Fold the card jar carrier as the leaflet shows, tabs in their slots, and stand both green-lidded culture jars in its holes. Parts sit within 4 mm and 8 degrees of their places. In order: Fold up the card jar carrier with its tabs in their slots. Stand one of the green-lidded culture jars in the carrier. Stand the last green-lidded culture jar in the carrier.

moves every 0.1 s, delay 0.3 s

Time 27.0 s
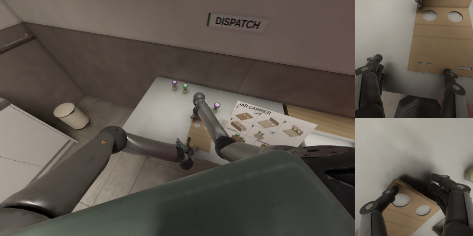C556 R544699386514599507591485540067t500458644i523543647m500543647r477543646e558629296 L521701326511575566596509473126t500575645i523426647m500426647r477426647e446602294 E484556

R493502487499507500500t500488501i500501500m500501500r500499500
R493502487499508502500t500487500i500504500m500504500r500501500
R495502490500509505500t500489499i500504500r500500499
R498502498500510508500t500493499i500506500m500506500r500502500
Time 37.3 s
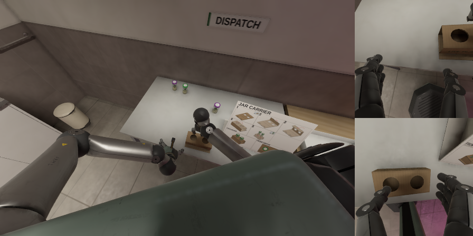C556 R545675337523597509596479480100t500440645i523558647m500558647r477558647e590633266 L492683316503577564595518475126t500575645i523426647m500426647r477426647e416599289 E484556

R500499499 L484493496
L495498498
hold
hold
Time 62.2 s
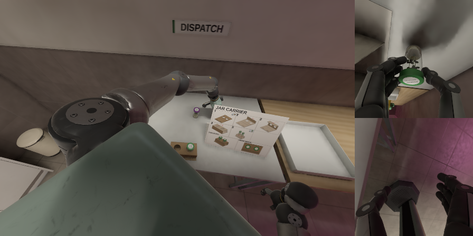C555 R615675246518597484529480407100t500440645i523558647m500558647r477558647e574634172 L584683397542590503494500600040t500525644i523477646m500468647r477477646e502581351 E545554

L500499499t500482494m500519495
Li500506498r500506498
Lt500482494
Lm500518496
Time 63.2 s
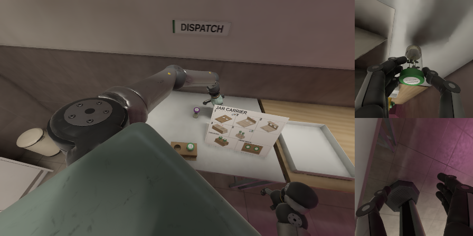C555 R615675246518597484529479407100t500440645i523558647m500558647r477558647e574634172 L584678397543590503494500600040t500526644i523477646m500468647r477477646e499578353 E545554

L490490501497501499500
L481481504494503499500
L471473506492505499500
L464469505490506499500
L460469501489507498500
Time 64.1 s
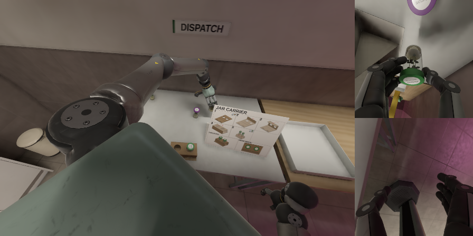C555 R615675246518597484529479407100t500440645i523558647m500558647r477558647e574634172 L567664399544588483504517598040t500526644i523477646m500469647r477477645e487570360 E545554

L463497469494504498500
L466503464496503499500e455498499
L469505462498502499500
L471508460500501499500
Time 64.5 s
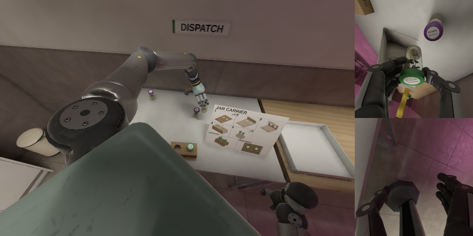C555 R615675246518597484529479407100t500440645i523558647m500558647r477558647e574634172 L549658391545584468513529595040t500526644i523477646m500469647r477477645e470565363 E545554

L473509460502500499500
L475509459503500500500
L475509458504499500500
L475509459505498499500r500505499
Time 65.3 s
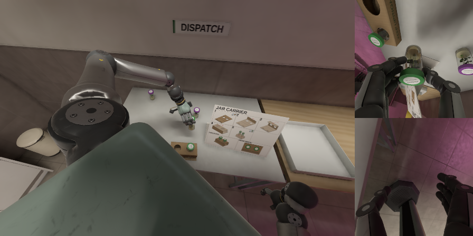C555 R615675247518597484529479407100t500440645i523558647m500558647r477558647e575634172 L525666358546584473513524596040t500526644i523477646m500469647r477477646e432566357 E545554

L472504458507497500500
L472503458508497500500
L472502459509497500500
L476500466508497500500
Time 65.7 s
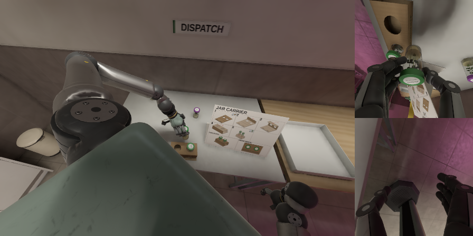C555 R615675247518597484529479407100t500440645i523558647m500558647r477558647e575634172 L514669341547587483509514599040t500526644i523477646m500469647r477477646e419564350 E545554

L481499474506497500500
L490500485
hold
hold
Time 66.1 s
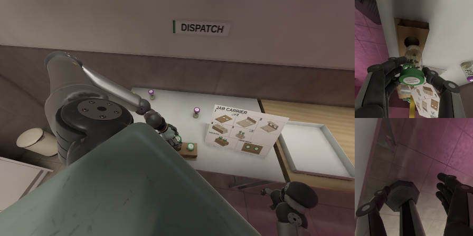C554 R615675247518597484529479407100t500440645i523558647m500558647r477558647e575634172 L504670327548588495505503600040t500526644i523477646m500469647r477477646e409560344 E545554

L500499499
L500500499
L501508500500500496500
L502515502500500492500
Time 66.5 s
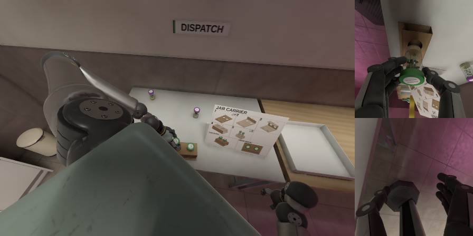C555 R615675247518597484529479407100t500440645i523558647m500558647r477558647e575634172 L501670324548588498503501600040t500526644i523477646m500469647r477477646e408560342 E545554

L500514501
L499509500500500498500
L498505499
L497503499
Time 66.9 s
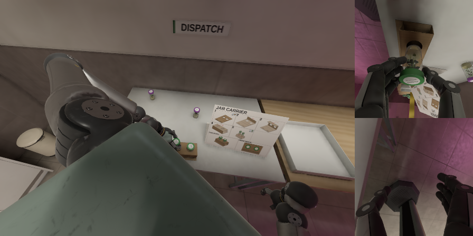C554 R615675247518597484529479407100t500440645i523558647m500558647r477558647e575634173 L502674325553584498503501600040t500526644i523477646m500469647r477477646e408561343 E545554

L497502499500500501500
L498502498500500502500
L501504498500500504500
L504507499501500506500
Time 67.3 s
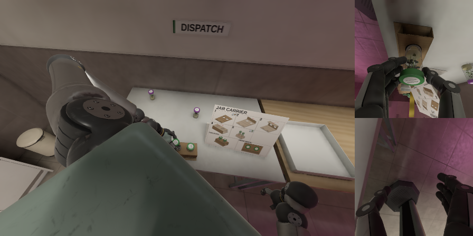C555 R615675247518597484529479407100t500440645i523558647m500558647r477558647e575634172 L501677325554584498503501600040t500526644i523477646m500469647r477477646e409562343 E545554

L506511500501500508500
L507515500500500509500e523513515
L507517500500500508500
L505516499501500506500
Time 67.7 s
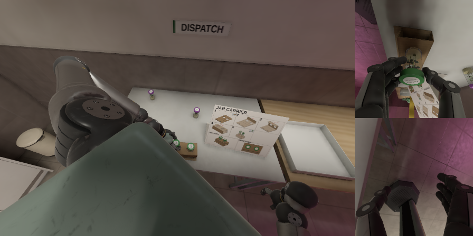C555 R615675247519597484529479407100t500440645i523558647m500558647r477558647e575634172 L502680325548588498504500600040t500526644i523477646m500469647r477477646e412565345 E545554

L501512498
L500507498
hold
hold
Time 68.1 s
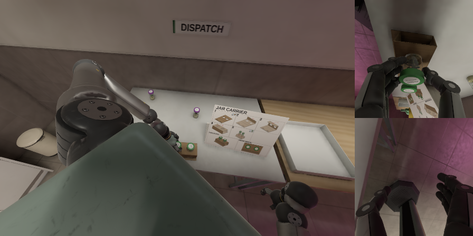C555 R615675247518597484529479407100t500440645i523558647m500558647r477558647e575634172 L504687325539592498504500600040t500526644i523477646m500469647r477477646e420570350 E545554

L500501499
hold
Lt500487496i500504499m500514497r500503499
Lt500496499i500501500m500505499r500501500
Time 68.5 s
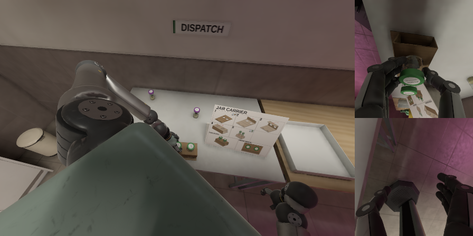C554 R615675247519597484529479407100t500440645i523558647m500558647r477558647e575634172 L504688325539592499503500600040t500526644i523477645m500469647r477477646e422572351 E545554

Lt500501500i500499500m500499500r500499500
hold
Li500499500m500499500r500499500
Lt500501500i500499500m500499500r500499500
Lt500503500i500496500m500497500r500497500
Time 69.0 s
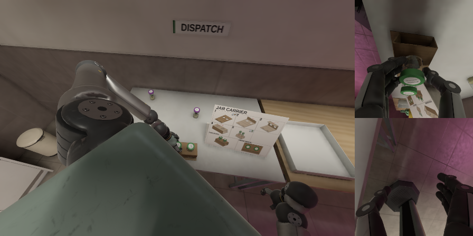C554 R615675247518597484529479407100t500440645i523558647m500558647r477558647e575634172 L504688325539592498503500600042t500528645i523476646m500468647r477477646e422572351 E545554

Lt500508500i500490500m500493500r500491500
Lt500508500i500488501m500495500
Lt500506501i500488502m500498500r500493501
Li500489502m500501500
Lt500501500m500502499
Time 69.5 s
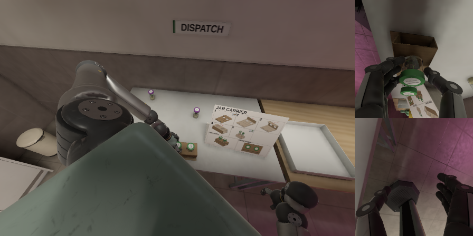C555 R615675247518597484529479407100t500440645i523558647m500558647r477558647e575634172 L504688325539592498503500600051t500532645i523472645m500463647r477471646e422572350 E545554

L500499499t500502500i500490501m500501500r500497500
L498494499t500502500i500490501r500497500
L497485499
L494467499t500504500i500497500m500497500r500496500
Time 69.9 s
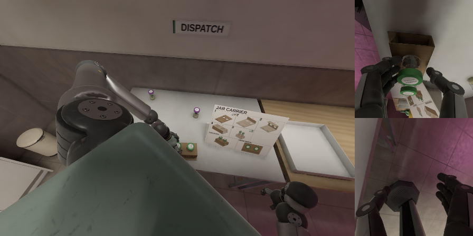C555 R615675247518597484529479407100t500440645i523558647m500558647r477558647e575634172 L504688325539592498504500600056t500536645i523465646m500463646r477466647e422572351 E545554

L490452499t500503500i500503500m500498500r500497500
L488445499t500506500i500501500m500495500r500494500
L489449498
L494469499
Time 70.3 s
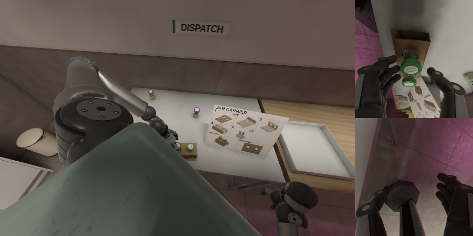C555 R615675247518597484529479407100t500440645i523558647m500558647r477558647e575634172 L502678325539592498503500600060t500539645i523456647m500462647r477462647e417567348 E545554

L498490499
hold
hold
hold
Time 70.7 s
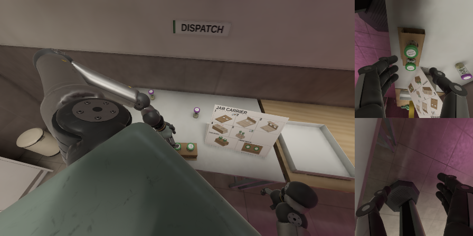C554 R615675247519597484529479407100t500440645i523558647m500558647r477558647e575634173 L499662326539592499503500600068t500543645i523458647m500458647r477458647e406557341 E545554

hold
L500499498
hold
L501499499
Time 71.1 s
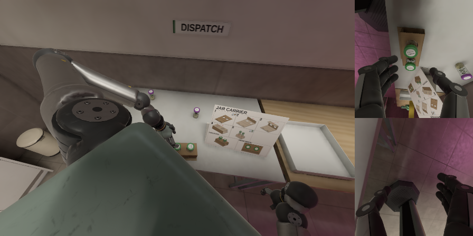C555 R615675247518597484529479407100t500440645i523558647m500558647r477558647e575634172 L498662325539592498503500600069t500544645i523458647m500458647r477458647e406557340 E545554

hold
hold
hold
hold
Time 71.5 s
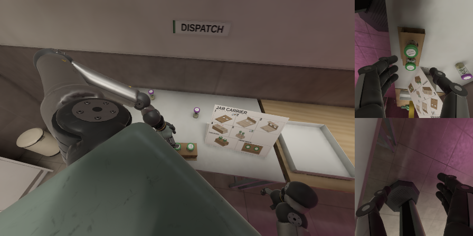C555 R615675247518597484529479407100t500440645i523558647m500558647r477558647e575634172 L499662325539592498503500600069t500544645i523458647m500458647r477458647e406557341 E545554

hold
hold
hold
hold
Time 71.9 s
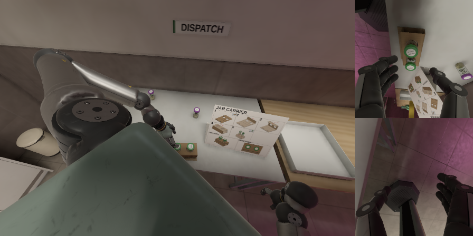C555 R615675247518597484529479407100t500440645i523558647m500558647r477558647e575634172 L499661325539592498503500600069t500544645i523458647m500458647r477458647e406557341 E545554

hold
hold
hold
hold
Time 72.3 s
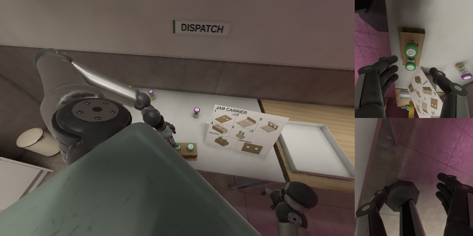C555 R615675247518597484529479407100t500440645i523558647m500558647r477558647e575634172 L499662325539592498503500600069t500544645i523458647m500458647r477458647e406557341 E545554

done
